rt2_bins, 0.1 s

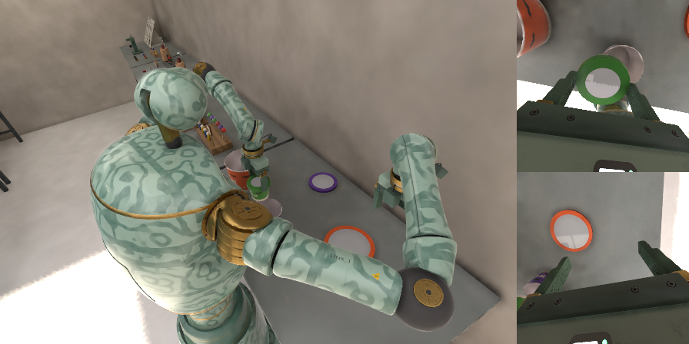R 430 -386 1033, 0 -1 -100, -25 -97 1, 110. L 333 53 968, 0 1 -100, -22 -97 -1, 82. Base. Camera -97 -559 1621, 45 63 -63, 75 -65 -12

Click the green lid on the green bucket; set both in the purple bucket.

0 128 128 128 128 128 128 0 124 119 126 128 128 128 86 128 128 128
